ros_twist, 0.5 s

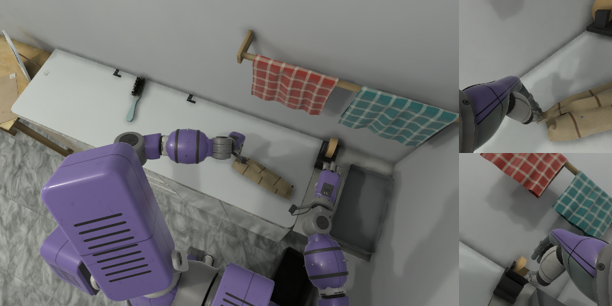R 530 -305 947, 64 -1 -77, 77 -1 64, 26, tips 15 26 124, 21 67 125, 4 67 125, -13 68 122. L 519 32 859, -14 0 -99, -99 1 14, 0, tips 14 -39 125, 20 -50 125, 3 -48 125, -13 -47 121. Base. Camera 144 -190 1965, 30 21 -93, 39 -92 -8

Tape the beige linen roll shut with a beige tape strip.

right_twist: {linear: {x: 0.000, y: 0.000, z: 0.000}, angular: {x: 0.00, y: 0.00, z: 0.00}}
right_gripper: {position: 0.026}
right_thumb: {thumb_x: 0.000, thumb_y: 0.000, thumb_z: 0.000}
right_index: {index_x: 0.000, index_y: 0.000, index_z: 0.000}
right_middle: {middle_x: 0.000, middle_y: 0.000, middle_z: 0.000}
right_ring: {ring_x: 0.000, ring_y: 0.000, ring_z: 0.000}
left_twist: {linear: {x: -0.031, y: 0.004, z: 0.003}, angular: {x: 0.00, y: 0.06, z: 0.00}}
left_gripper: {position: 0.000}
left_thumb: {thumb_x: 0.000, thumb_y: 0.000, thumb_z: 0.000}
left_index: {index_x: 0.000, index_y: 0.000, index_z: 0.000}
left_middle: {middle_x: 0.000, middle_y: 0.000, middle_z: 0.000}
left_ring: {ring_x: 0.000, ring_y: 0.000, ring_z: 0.000}
cmd_vel: {linear: {x: 0.000, y: 0.000}, angular: {z: 0.000}}
